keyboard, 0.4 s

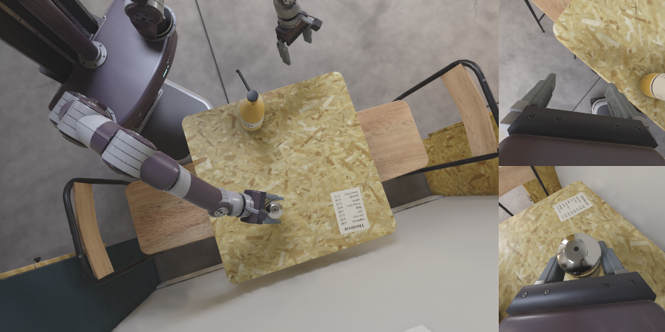R 86 983 -25, 77 63 -10, -13 0 -99, 60. L 157 975 498, 29 92 -28, -68 -1 -73, 94. Camera 1855, 0 99 11, 100 0 0

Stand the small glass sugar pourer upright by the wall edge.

R> d40 s75 e10 x10
